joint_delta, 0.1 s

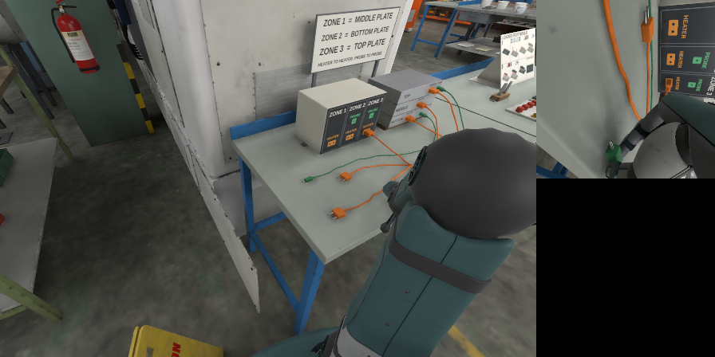R joints 47 10 132 -18 -60, 402 -394 13, -4 -72 -69, 100 -5 -1, 2, tips 15 34 124, 16 59 126, 7 44 69. Torso joints 476. Base. Head -15 42. Camera 21 151 575, 72 -19 -67, -26 -97 0

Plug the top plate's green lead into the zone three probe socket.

R501505487520516498t500506498i501491497m500500498 B500500500 E501499
